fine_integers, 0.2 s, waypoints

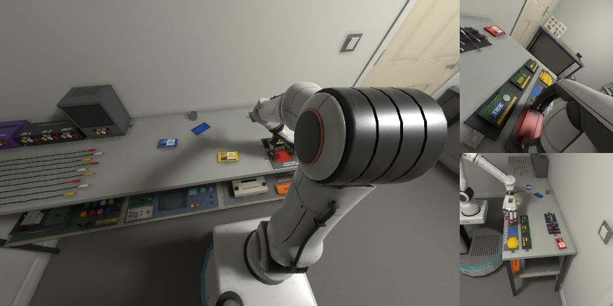R 461 -198 35, -6 -1 -100, -1 -100 1, 75, tips 21 18 177, 33 113 178, 9 116 178, -14 60 79, -31 59 73. Base. Camera 16 143 636, 62 -10 -78, -16 -99 0
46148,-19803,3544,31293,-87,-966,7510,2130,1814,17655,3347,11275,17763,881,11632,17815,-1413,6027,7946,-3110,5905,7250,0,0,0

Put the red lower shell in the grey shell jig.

46213,-19824,3468,31366,-68,-763,6028,2214,2920,17570,3339,11063,17743,858,10895,17692,-1453,5980,7974,-3054,5900,7260,3,8,-2
